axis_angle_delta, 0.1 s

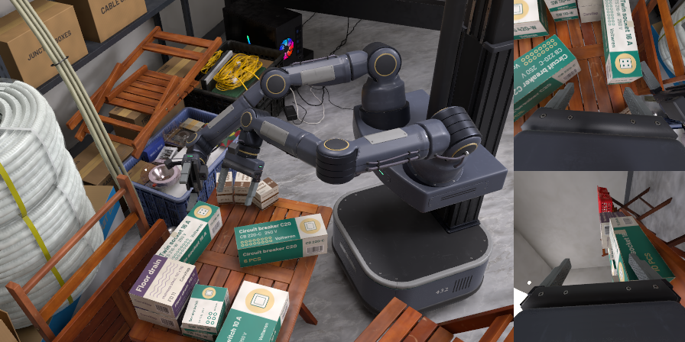R 750 -30 644, 38 93 -2, 0 -2 -100, 110. L 620 10 634, 47 34 -81, 59 -81 0, 94. Camera 805 1098 1684, -17 -73 -66, -95 30 -8

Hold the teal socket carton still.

right position: -1.1 0.7 0.1; rotation: 0.02 0.02 1.00 2.8
left position: 0.0 0.0 0.0
